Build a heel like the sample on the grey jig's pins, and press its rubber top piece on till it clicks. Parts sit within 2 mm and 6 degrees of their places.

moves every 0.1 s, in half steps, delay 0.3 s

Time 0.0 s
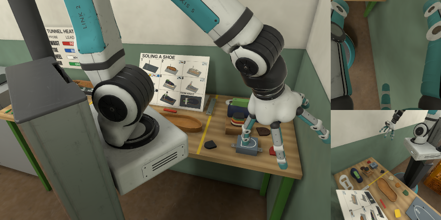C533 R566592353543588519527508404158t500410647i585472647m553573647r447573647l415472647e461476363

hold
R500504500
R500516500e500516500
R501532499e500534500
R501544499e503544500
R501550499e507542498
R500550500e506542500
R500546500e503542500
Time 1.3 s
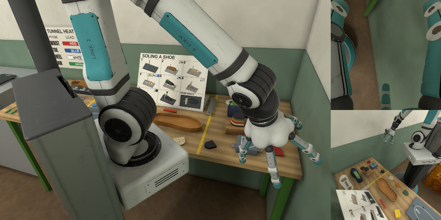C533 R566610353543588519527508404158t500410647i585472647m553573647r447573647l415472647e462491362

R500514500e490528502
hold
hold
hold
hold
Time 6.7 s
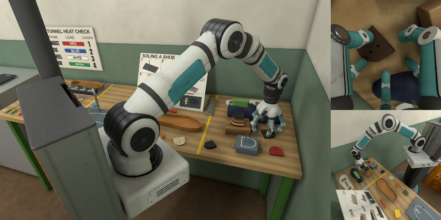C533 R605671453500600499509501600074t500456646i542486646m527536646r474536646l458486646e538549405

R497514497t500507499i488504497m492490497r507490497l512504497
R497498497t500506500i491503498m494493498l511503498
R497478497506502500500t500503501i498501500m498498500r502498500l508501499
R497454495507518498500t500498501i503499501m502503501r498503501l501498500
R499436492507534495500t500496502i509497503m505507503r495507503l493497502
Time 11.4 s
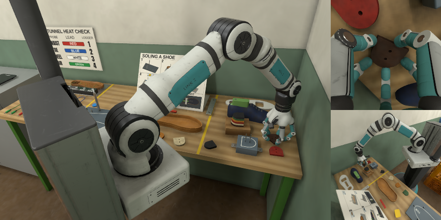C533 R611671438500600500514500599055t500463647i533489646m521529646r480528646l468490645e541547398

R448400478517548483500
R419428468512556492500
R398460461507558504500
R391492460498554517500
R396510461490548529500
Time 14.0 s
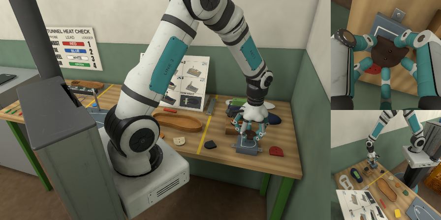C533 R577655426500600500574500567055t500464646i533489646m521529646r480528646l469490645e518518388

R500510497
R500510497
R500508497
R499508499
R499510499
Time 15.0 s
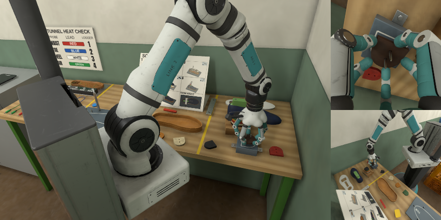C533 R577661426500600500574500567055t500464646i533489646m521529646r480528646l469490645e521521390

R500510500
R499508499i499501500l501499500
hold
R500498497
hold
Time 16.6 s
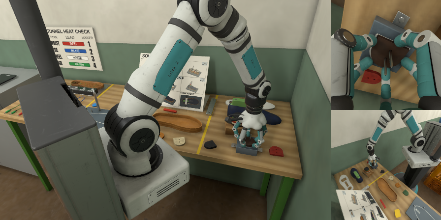C533 R577664426500600500574500567056t500463646i534489646m521530646r480528646l469490645e522522391

R496450499t500494500i506498500m504504500r496506500l492498501
R486422501505500494500m503504500r496506500l493498501
R468408503509500487500l495499501
R431426509518498476500
R396458515524498470500l498500500
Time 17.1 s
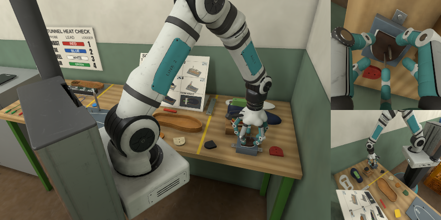C533 R577658426500600500574500567064t500459646i538488646m524532646r477531646l464488645e519519389

R381482520524498476500
R378494523520496486500i501500500
R381500523513494498500
R381500523505494507500
R381502526501494511500
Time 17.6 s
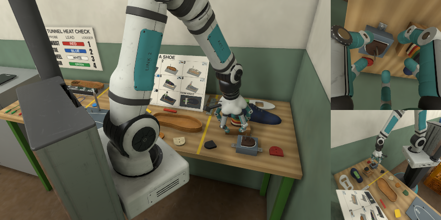C533 R557642430520597517571474566071t500456646i541487646m525535646r475535646l459487646e494505377

R381504526498496514500
R384516526486496519500
R390534525473496524500
R411560523470496522500
R434580517474496517500
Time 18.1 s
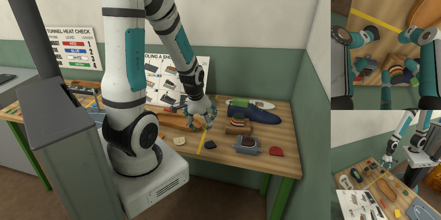C533 R525643437516596522569473567071t500456646i541487646m525535646r475535646l459487646e481502372

R465576509484498512500
R487556502
R497528497
R498508496500500500500
hold
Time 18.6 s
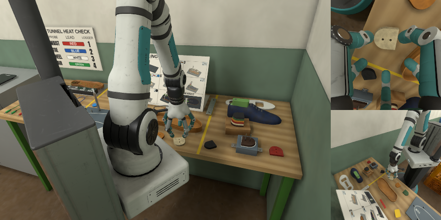C533 R504659442501600500569499572071t500456646i541487646m525535646r475535646l459487646e485508393

hold
R501512499
R501526499
R501538499
R501542499500498500500
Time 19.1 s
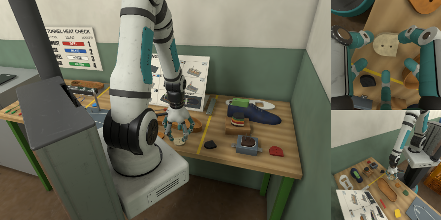C533 R503663442500600500569500572071t500456646i541487646m525535646r475535646l459487646e487510397

R501534499
R500522500
R500510497
Ri500500501m501501501
Rr500500501l500500501
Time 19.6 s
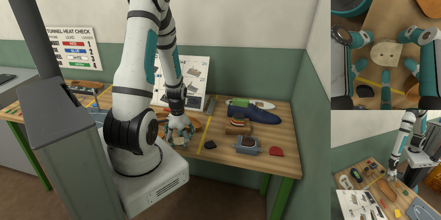C533 R504672442500600500569500573071t500456646i541487646m525535646r475535646l459487646e490515405

Rm501501501
Rt500501501m500500501l501500501
Rt500505500i496501500m498497500r502497500l504501500
Rt500508500i493502500m495494500r504494500l507502500
R500508497t500511500i489503500m493491500r506491500l510503500
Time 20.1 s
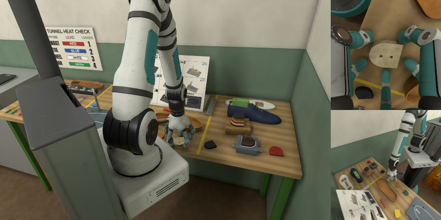C533 R504672442500600500569500573070t500456646i541487646m525534646r475535646l459487646e490515406

Rt500512500i489503500m493490500r507490500l511504500
Rt500512500i489503500m493490500r507490500l511504500
Rt500501499i499500499m499499499r501498499l501500499
Rt500500498i498501498m499499498r502498498l502501498
hold
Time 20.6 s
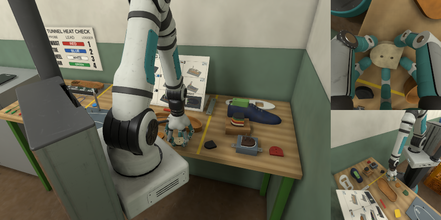C533 R504672442500600500569500573051t500467647i533489647m519527647r479528647l467489647e490515406

hold
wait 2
R498488496t500502500i496502499m498498499r503497499l504501499
R500464497m498497499r503496499l504502499
R505428497503496500500
R514402493508490497500t500502499
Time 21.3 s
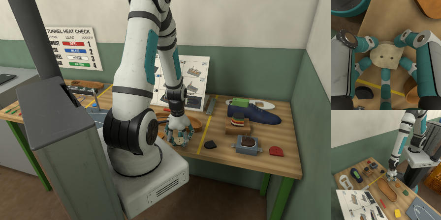C533 R504672442500600500569500573051t500467646i533489646m520527646r479528646l467489646e490516406

R536398486518476489500
R563408481526462483500l504501499
R583432475524452476500
R595456474515450471500
R606476476504446471500
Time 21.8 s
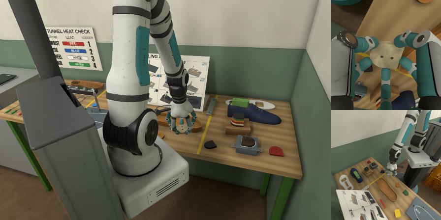C533 R509651441505599510558489580051t500468646i533489646m520526646r480528646l468489646e484505386

R615488476494446473500
R620496473487446475500
R621500471482444478500
R616500474477446490500
R609502476472450505500
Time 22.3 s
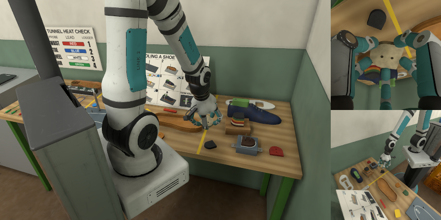C533 R537642435519595523510475596051t500467646i533489646m520526646r480528646l468489646e484502372

R605506478468456515500
R606516476470462522500
R591528482477472520500
R557538487487486512500
R522532493
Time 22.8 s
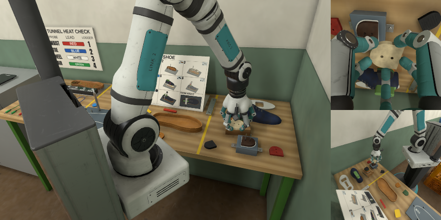C533 R564643429511599511467494594051t500467646i533489646m520526646r480528646l468489646e500507380

R505516497500500500500
hold
hold
hold
Ri495501499
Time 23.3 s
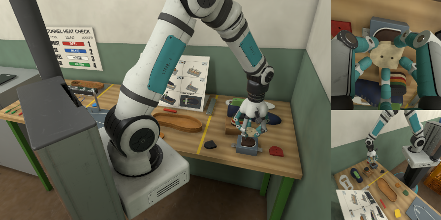C533 R577650426500600500455500589051t500467646i533489646m520526646r480528646l468489646e516516386

R497502497
R497506497
R499508499i496502499
R499508499
R499510499
R500510497
R500510497
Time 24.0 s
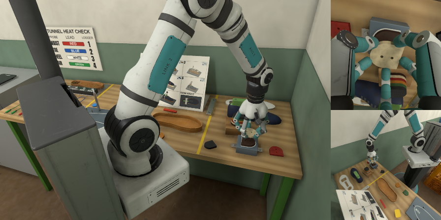C533 R577652426500600500455500590051t500467646i532489646m520526646r480528646l468489646e516517387

R500510497
R499510499
R499510499
R500510497
R500510497
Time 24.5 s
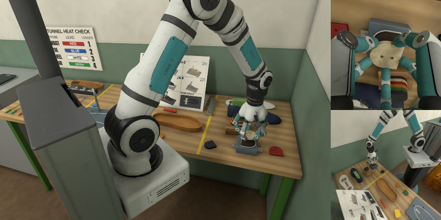C533 R577655426500600500455500590051t500467646i532489646m520526646r480528646l468489646e518518388

R500508497
R499508499
R499510499
R500510497
R500510497r502496498
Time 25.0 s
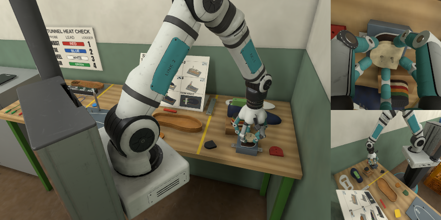C533 R577658426500600500455500590051t500467646i532489646m520526646r480528646l468489646e519519389

R500510497
R499510499
R499506499r502496499
R499502499i495502498
R500500497
